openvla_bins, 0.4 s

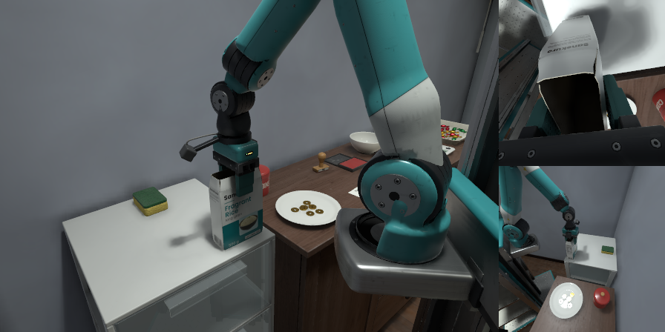R -28 39 688, 2 91 42, -61 -32 72, 48. Camera 1343, -2 -91 -42

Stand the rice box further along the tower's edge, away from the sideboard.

100 118 101 128 128 128 119
